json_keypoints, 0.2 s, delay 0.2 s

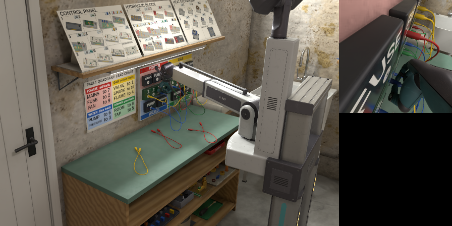R 834 -341 221, 44 27 -86, -10 -93 -34, 0, tips 17 35 104, 19 60 103, 7 32 70, -8 29 65, -18 30 57. Base. Camera -442 1657 1027, 48 -80 -37, -85 -52 2
{"arm": {"points": [781.5, -373.4, 324.3, 835.1, -331.6, 224.9, 833.2, -350.3, 218.0], "thumb": [17.1, 34.8, 104.1], "index": [18.8, 60.1, 103.1], "middle": [6.9, 32.5, 70.0], "ring": [-8.4, 28.7, 64.5], "little": [-18.0, 30.5, 57.4]}, "base": [0.0, 0.0, 0.000]}

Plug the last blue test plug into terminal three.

{"arm": {"points": [781.9, -372.4, 324.2, 835.6, -327.7, 225.8, 833.1, -352.1, 216.8], "thumb": [17.1, 28.8, 104.1], "index": [17.8, 67.4, 105.1], "middle": [6.9, 34.4, 82.7], "ring": [-8.3, 29.7, 70.1], "little": [-17.8, 31.4, 66.7]}}
